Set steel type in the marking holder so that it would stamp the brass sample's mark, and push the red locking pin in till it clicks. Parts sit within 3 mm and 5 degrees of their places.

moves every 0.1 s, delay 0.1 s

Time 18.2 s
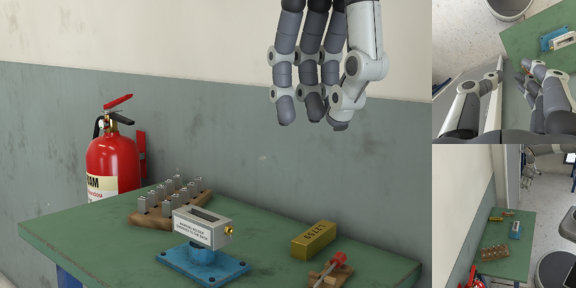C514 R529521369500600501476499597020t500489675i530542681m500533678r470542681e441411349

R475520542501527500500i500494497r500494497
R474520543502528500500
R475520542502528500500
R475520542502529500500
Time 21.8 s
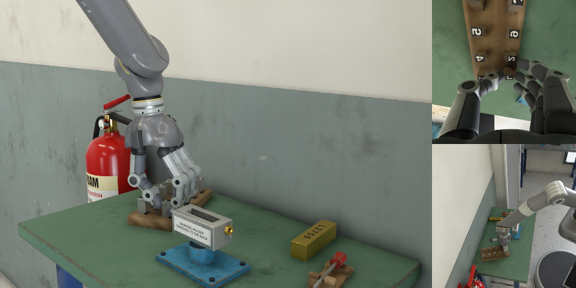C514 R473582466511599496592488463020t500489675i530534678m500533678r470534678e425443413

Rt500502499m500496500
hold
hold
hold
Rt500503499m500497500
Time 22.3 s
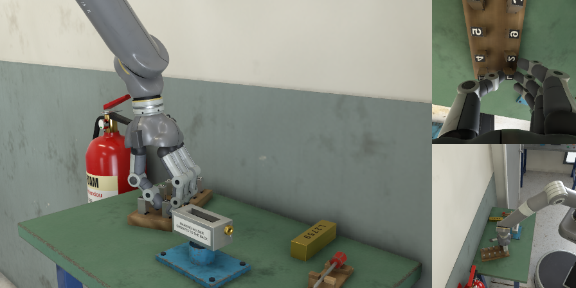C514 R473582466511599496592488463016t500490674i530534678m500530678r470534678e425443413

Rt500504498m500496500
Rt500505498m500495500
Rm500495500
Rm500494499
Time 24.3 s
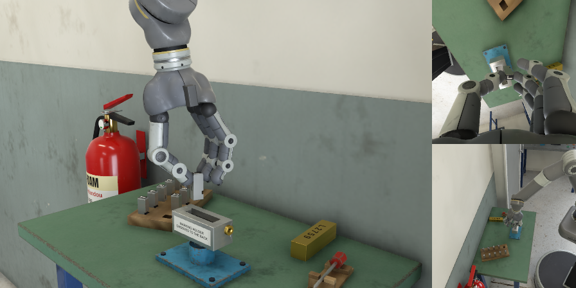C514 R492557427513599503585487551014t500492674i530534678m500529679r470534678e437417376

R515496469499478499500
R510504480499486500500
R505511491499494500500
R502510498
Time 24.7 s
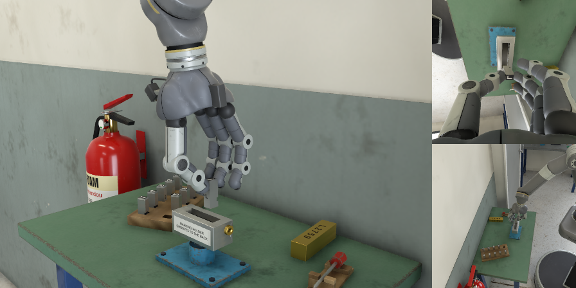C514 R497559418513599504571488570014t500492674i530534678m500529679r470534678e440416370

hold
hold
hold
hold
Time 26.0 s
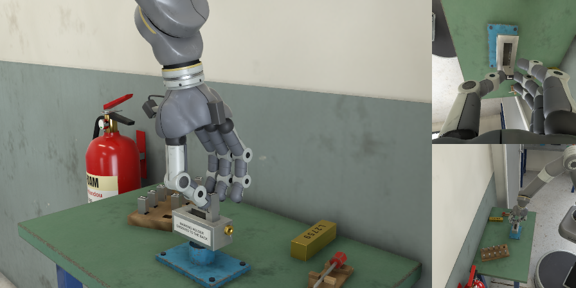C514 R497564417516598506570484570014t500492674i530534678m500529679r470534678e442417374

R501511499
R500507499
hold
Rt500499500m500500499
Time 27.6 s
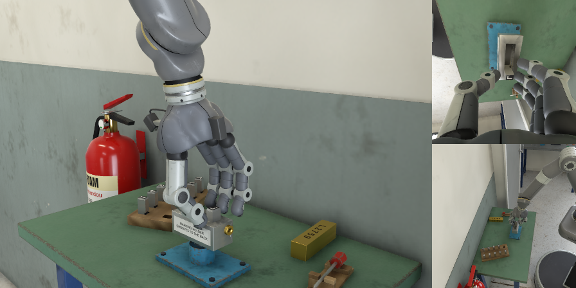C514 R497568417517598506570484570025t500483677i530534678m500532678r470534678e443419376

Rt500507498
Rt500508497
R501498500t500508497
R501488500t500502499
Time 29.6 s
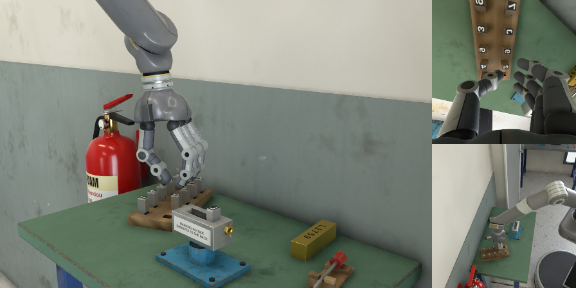C514 R477574475512599495593487465021t500487676i530534678m500532678r470534678e425445414

hold
hold
hold
hold
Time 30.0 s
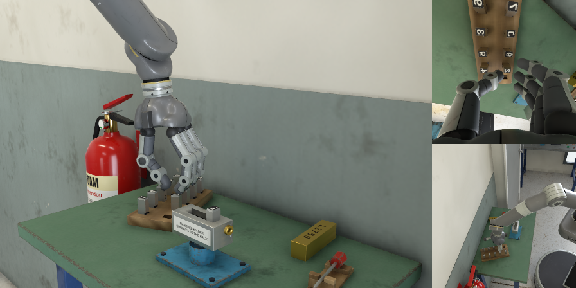C514 R477575475512599495592488464021t500487676i530534678m500532678r470534678e425445415

R501504499
R501508499
R501512499
R500513500
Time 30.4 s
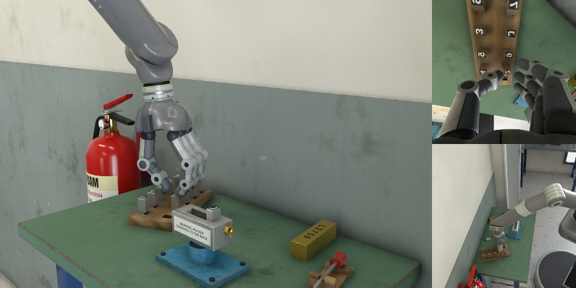C514 R477577475511599495592488464021t500487676i530534678m500532678r470534678e425446415

R500512500
R500509500
hold
R500501500
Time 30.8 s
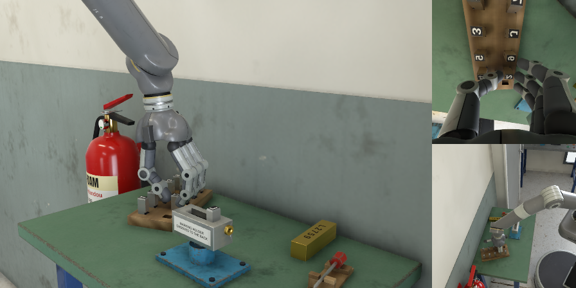C514 R477582475511599495592488464021t500487676i530534678m500532678r470534678e426449417

hold
hold
Rt500504498m500497500
hold
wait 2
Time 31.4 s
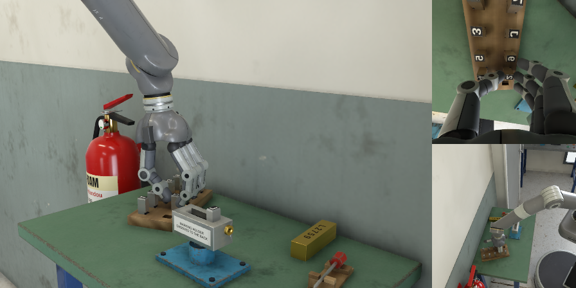C514 R477582475512599495592488464016t500490674i530534678m500530678r470534678e426449417

Rt500503499m500498499
Rt500504499m500497499
Rt500505499m500496499
Rt500505499
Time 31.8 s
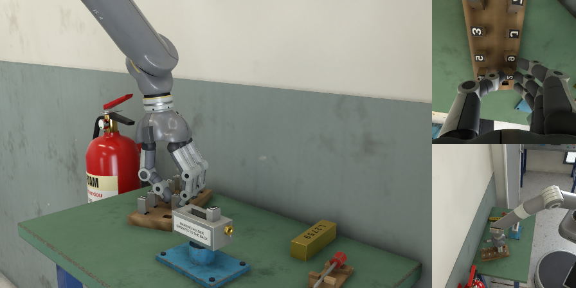C514 R477582475511599495592488464014t500492674i530534678m500529678r470534678e426449417

Rm500495499
Rt500503499m500494499
Rt500501500m500493499
Rt500500499m500492499
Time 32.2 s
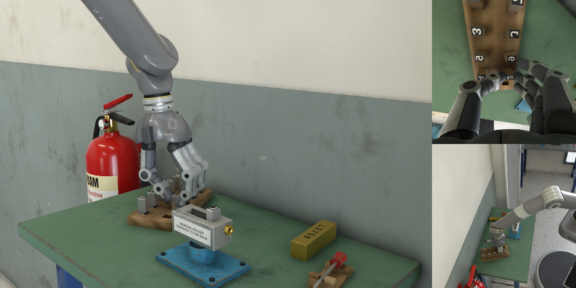C514 R477582475511599495592488464014t500492674i530534678m500530678r470534678e426449417

R500498499
R500488499
R501475498500499500500
R503465489500494500500
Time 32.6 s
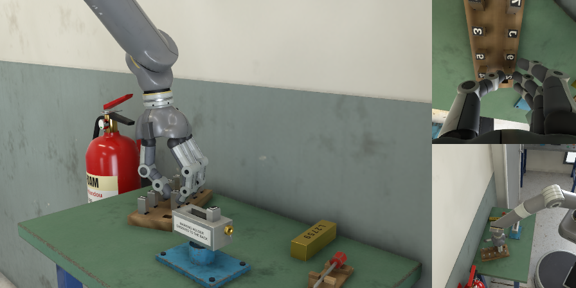C514 R477577474512599496593488465014t500490674i530534678m500527679r470534678e425445415

R507463479500488500500
R511471468499481500500
R513481460498475500500
R514487456498473500500
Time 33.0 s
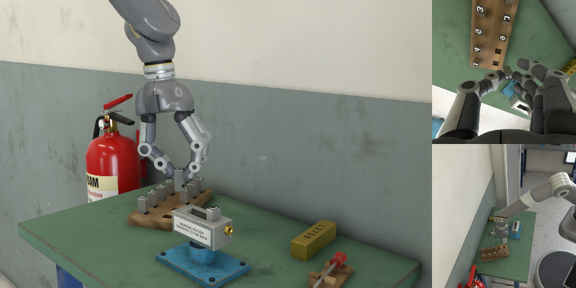C514 R482564461513599498599487492014t500490674i530534678m500527679r470534678e428432401

R514489456498474500500
R514489456498474500500
R515489456498473500500
R515490456498473499500
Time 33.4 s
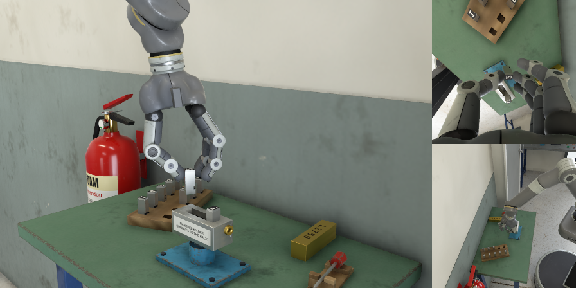C514 R488559441513599502593487534014t500490674i530534678m500527679r470534678e434421386

R514490457498474499500
R513492460498476499500
R512496464498478499500
R507504476499486500500
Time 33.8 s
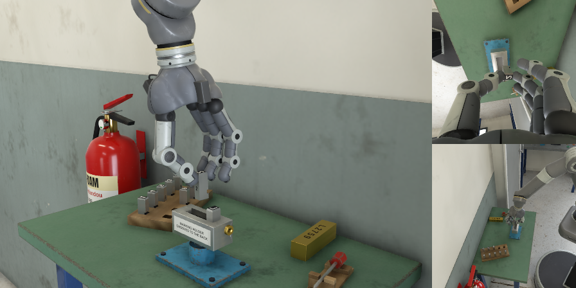C514 R493556423514599505574486566014t500490674i530534678m500527679r470534678e437415372

R503511489499494500500
R501510498
hold
hold
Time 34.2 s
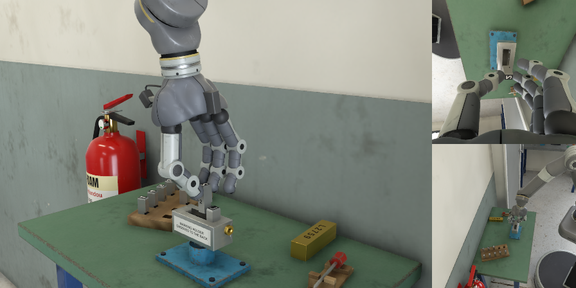C514 R494560421514599505570487570014t500490674i530534678m500527679r470534678e439416372

R500499499
hold
hold
R501501499
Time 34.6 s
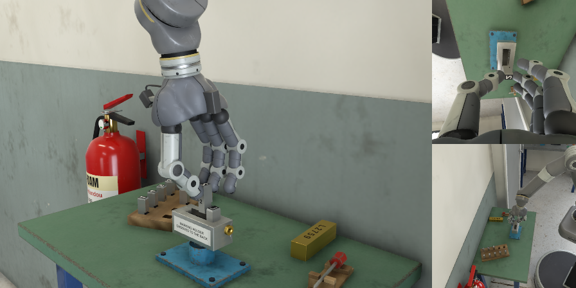C514 R494560421514599505570487570014t500490674i530534678m500527679r470534678e439416372

R502502499499500499500
R501505500
R500508501
R500510500
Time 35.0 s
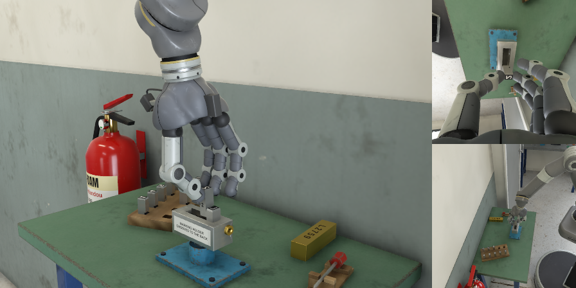C514 R495561420514599504570487570014t500490674i530534678m500527679r470534678e439417373

R501512499
R501513498
R501512498
R501507499
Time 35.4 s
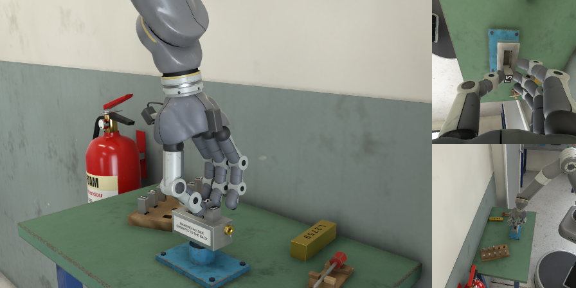C514 R495567420514599504570487570014t500490674i530534678m500527679r470534678e442419377

hold
Rm500502499
Rt500504499m500503498
Rt500505499m500503498
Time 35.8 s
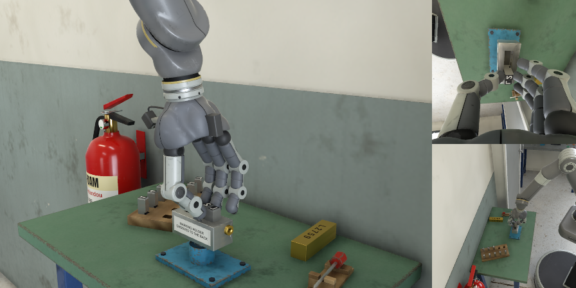C514 R495568420514599504570487570016t500491674i530534678m500530678r470534678e443419378

Rt500501501m500505499
Rt500498502m500505501
Rt500494502m500502501
Rt500492502m500498501
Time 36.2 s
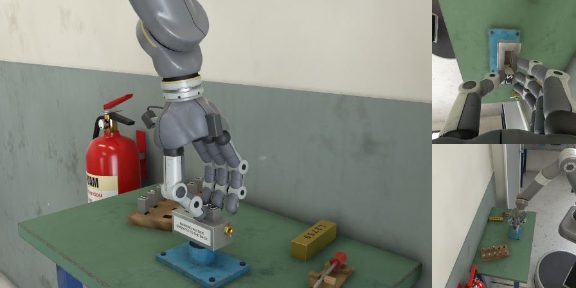C514 R495568420514599504570487570020t500491675i530534678m500535678r470534678e443419378

Rt500490502
Rt500490502
hold
Rt500495501
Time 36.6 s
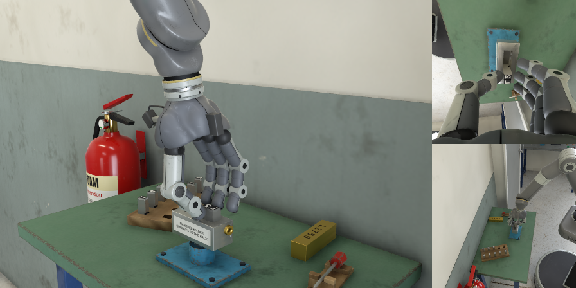C514 R495568420514599504570487570025t500483676i530534678m500532678r470534678e443419378

Rt500501500
Rt500505499
Rm500501500
Rt500504500
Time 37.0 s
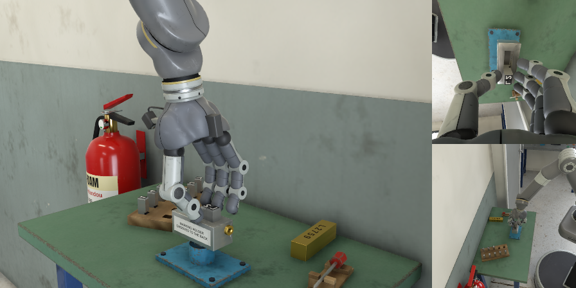C514 R495568420514599504570487570023t500485676i530534678m500532678r470534678e443420378

hold
R500497500
R500485500
R500475504501502500500
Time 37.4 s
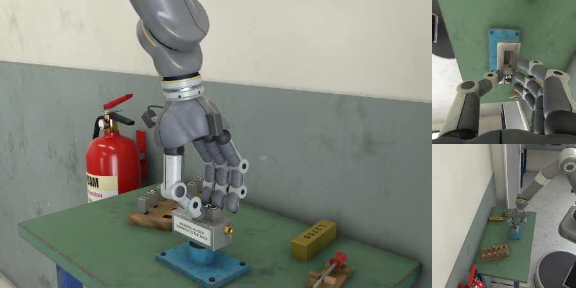C514 R495565420514599504570487570022t500487676i530534678m500532678r470534678e441418376

R498478521502509501500
R496488540502516502500
R495500552502519503500
R494507554503521502500e496518536
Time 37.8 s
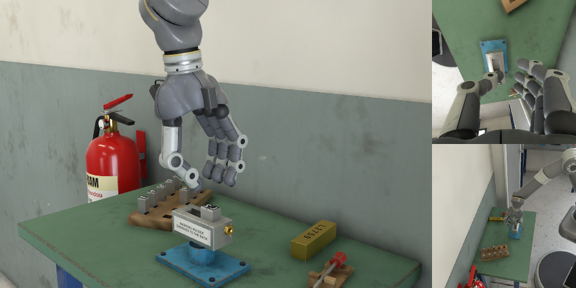C514 R494559435513599504583487554022t500487676i530534678m500532678r470534678e439420381

R494508553504521501500e493520537
R494508553504520501500
R494508553505521501500
R495508552505521500500
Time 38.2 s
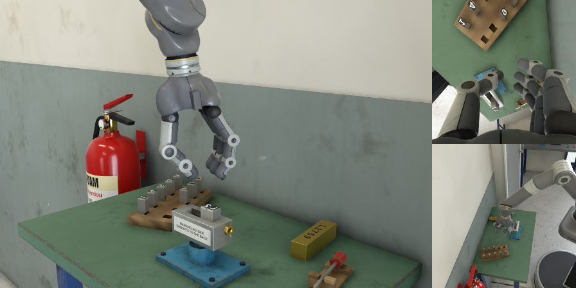C514 R492563459512599505597487522022t500487676i530534678m500533678r470534678e436430397

R495508552505520500500
R494508553505520500500
R494508553505520499500
R494508552505520499500
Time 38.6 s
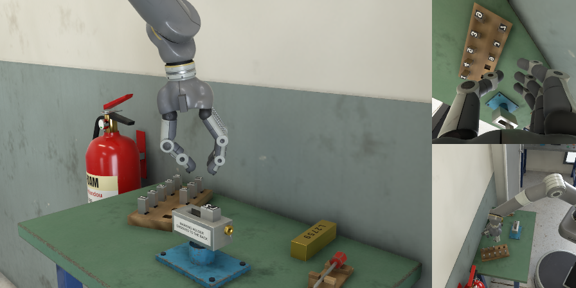C514 R490567483515599507599486490022t500487676i530534678m500533678r470534678e432443412

R494510549504519499500
R496512543504517498500
R498516528503511498500
R499517512502505499500
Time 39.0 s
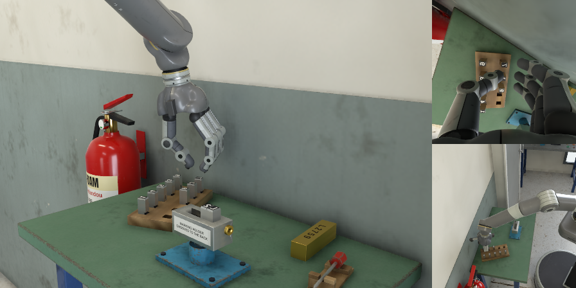C514 R487572502518598507593485465022t500487676i530534678m500533678r470534678e428458423

R501510502
hold
hold
hold
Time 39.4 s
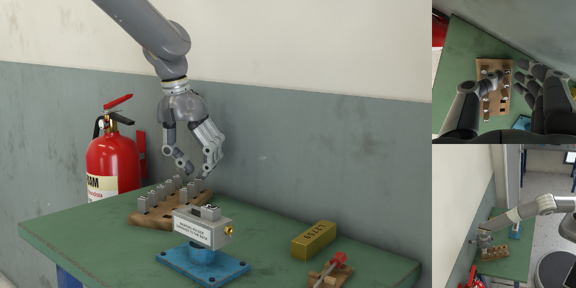C514 R488575503519598508592485464022t500487676i530534678m500533678r470534678e428460424

hold
hold
R501504500
R501509500
R501512499
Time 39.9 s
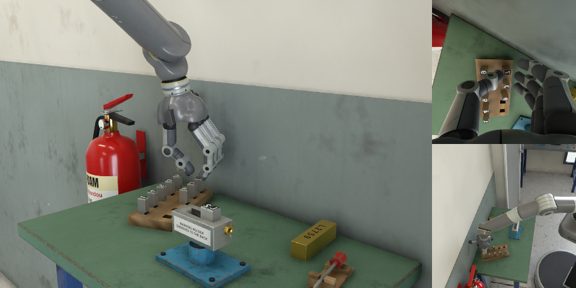C514 R488577503519598508592485464022t500487676i530534678m500533678r470534678e429461424

R501513499
R500512499
R500509500
R500504500
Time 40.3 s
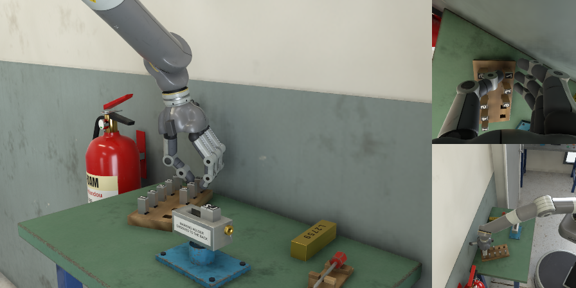C514 R488582502519598508592485464022t500487676i530534678m500533678r470534678e429464425

R500501500
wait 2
Rt500506497m500496500
Rt500509495
Rt500507496
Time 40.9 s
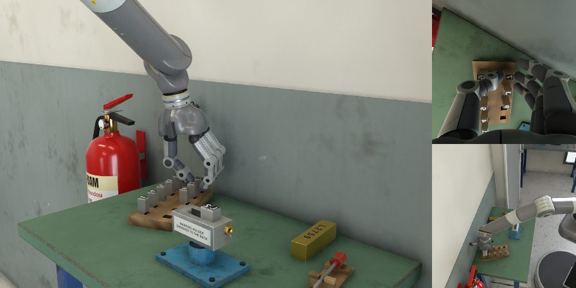C514 R488582502519598508592485464017t500490675i530534678m500531678r470534678e430464425

Rt500503499
Rt500501500m500495499
Rt500499501m500493499
Rt500499501m500491498
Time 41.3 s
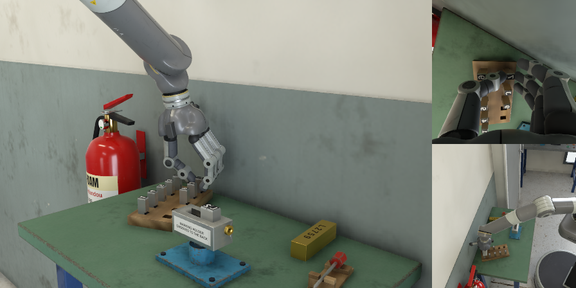C514 R488582502519598508592485464015t500492673i530534678m500530678r470534678e429464425

Rt500498501m500491498
Rt500499501m500491498
hold
hold
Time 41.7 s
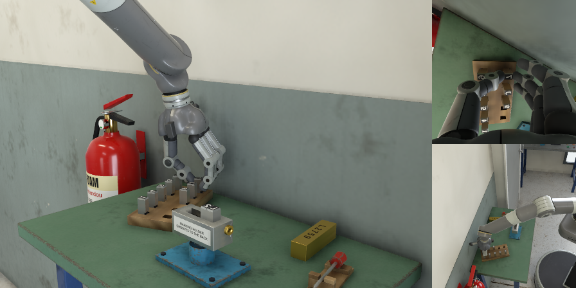C514 R488582502519598508592485464014t500489675i530534678m500526678r470534678e429464425

hold
R500486500
R500471497500499500500
R501460486500494500500
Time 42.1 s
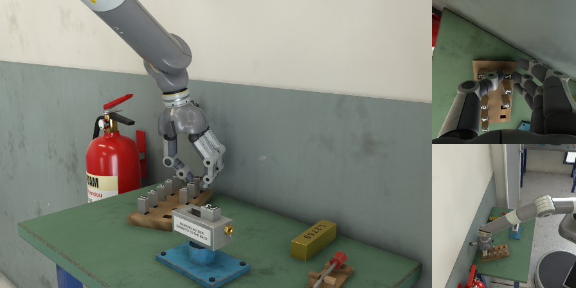C514 R488578503519598508592485464014t500488676i530534678m500525678r470534678e429460424

R502458472499489500500
R504465461499484501500
R504474453498481501500
R504479449498479500500
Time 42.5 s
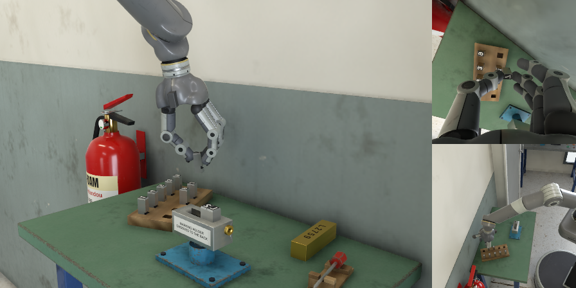C514 R489562489517598511597485483014t500488676i530534678m500525678r470534678e431440410

R502480448498479500500
R503480448498479500500
R504479449498479500500
R504480449498479500500
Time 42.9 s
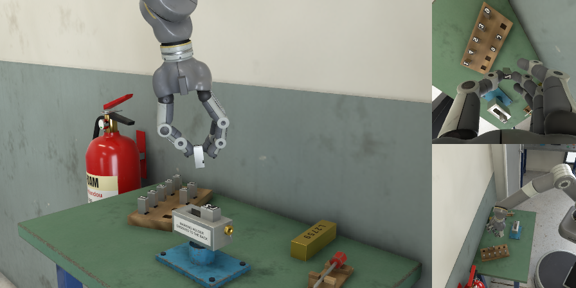C514 R490553466513598514597484516014t500488676i530534678m500525678r470534678e434424390

R504480449498479500500
R504480449498479501500
R504482449498479501500
R504492449498479500500
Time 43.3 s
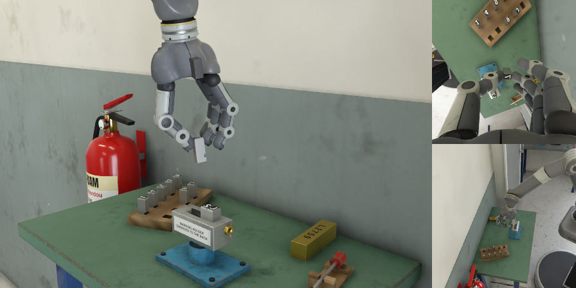C514 R491544443509598516587484547014t500488676i530534678m500525678r470534678e435414370

R503504451498480500500
R503522463499485500500
R503537478499491500500
R501535491
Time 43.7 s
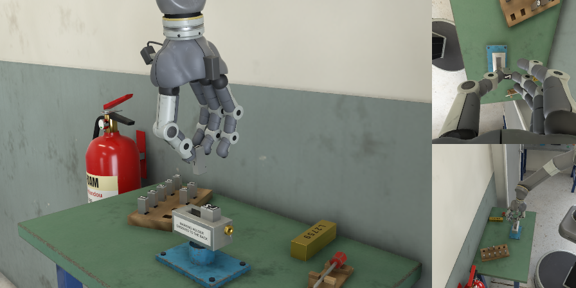C514 R492550424505598517571484569014t500488676i530534678m500525678r470534678e439413365

R500525497e509507515
R500511499
R500502499
R500499500
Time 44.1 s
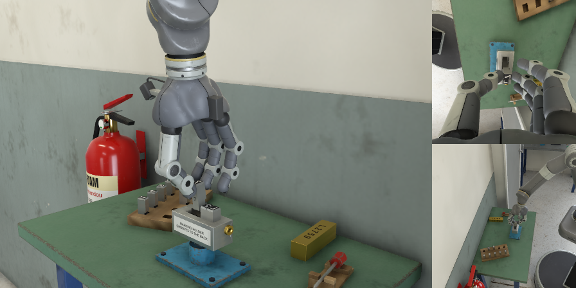C514 R492559423504599516570485570014t500488676i530534678m500525678r470534678e441415369

hold
hold
R502500502496499503500
R504500502493499506500
R503503502495500504500
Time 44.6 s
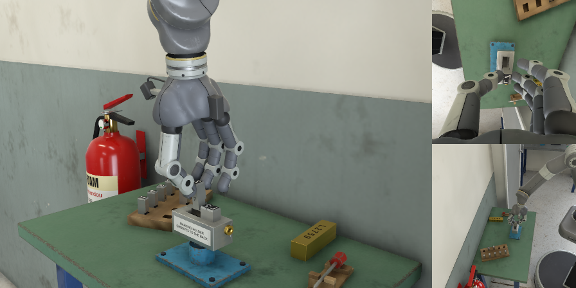C514 R492559423501599513570490571014t500488676i530534678m500525678r470534678e443417372

R501505500
R499506499
R500506499500500500500
R501508500
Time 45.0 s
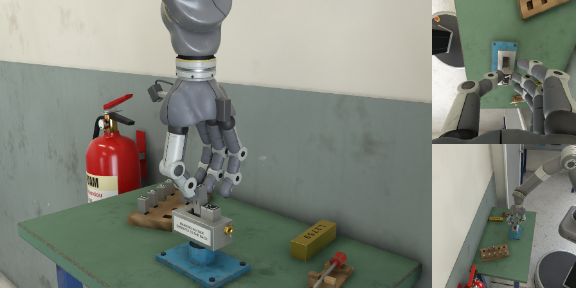C514 R493561423499600510570494571014t500488676i530534678m500525678r470534678e444418374

R501510499
R501512498
R501512499
R501507499
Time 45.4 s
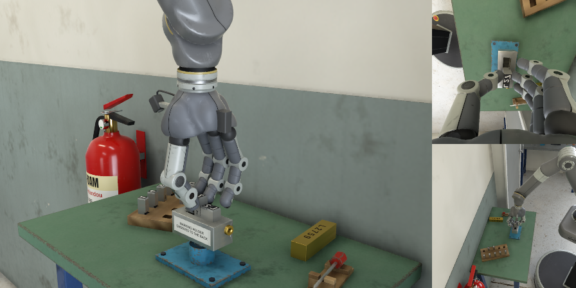C514 R493566423499600509570494571014t500488676i530534678m500525678r470534678e448421376

hold
R500500500t500505497m500505500
Rt500509495m500508500
Rt500506497m500511500
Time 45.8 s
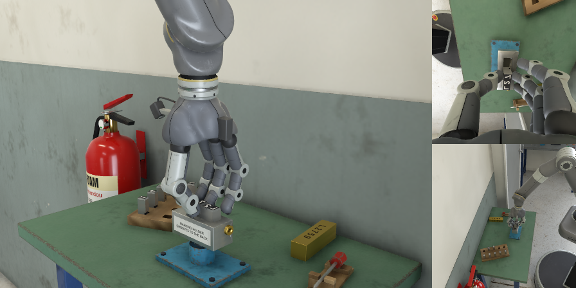C514 R493568423499600509570494571016t500489675i530534678m500528678r470534678e448421377

Rt500503498m500506500
Rt500499500m500501500
Rt500497502m500497500
Rt500495503
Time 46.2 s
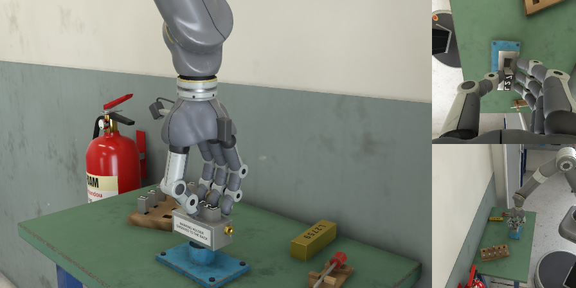C514 R493568423499600509570494571022t500489674i530534678m500535678r470534678e448421377

Rt500495503
Rt500496503m500499500
Rt500498502m500499500
Rt500501500
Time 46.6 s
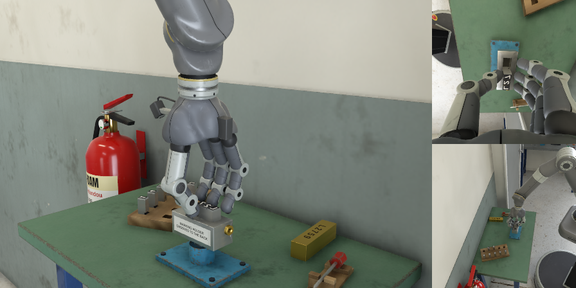C514 R493567423499600510570494571025t500484678i530534678m500532678r470534678e448421377

Rt500503498
Rt500503498m500501500
hold
Rt500501499
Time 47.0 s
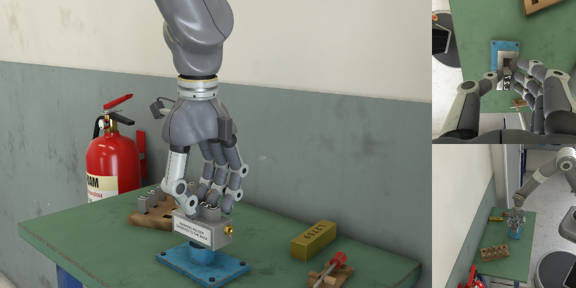C514 R493568423499600510570494571023t500486677i530534678m500532678r470534678e448421377

R500498500t500502498
R500486500t500503498
R499475503500497500500
R493479519500483499500t500501500
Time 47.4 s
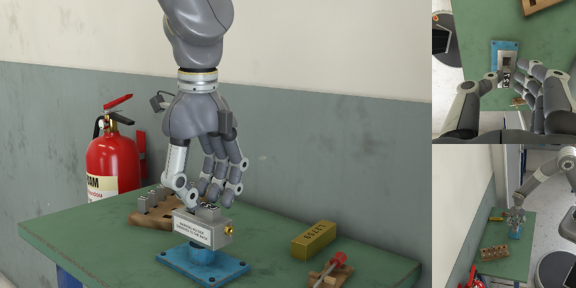C514 R493563423499600510570494571021t500488675i530534678m500533678r470534678e447420375

R488489537500468499500t500499501
R486500547500460498500
R485508549500457498500
R484510548501457498500
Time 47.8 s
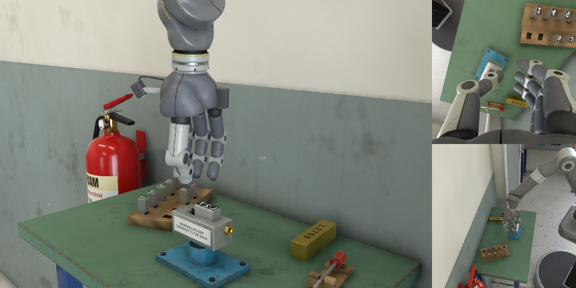C514 R487561442496600508518493598022t500488676i530534678m500533678r470534678e448422380

R484510549502457499500
R484510549502457499500e512521524
R485510549503457499500e512523525
R484509548503457499500e513525524
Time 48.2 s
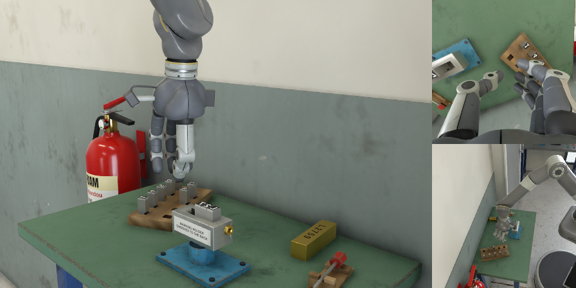C514 R480565464493600507453491588022t500487676i530534678m500533678r470534678e454432391

R485510547503458500500e514528525
R486512545503461500500
R487514540503465500500
R492516525502478500500
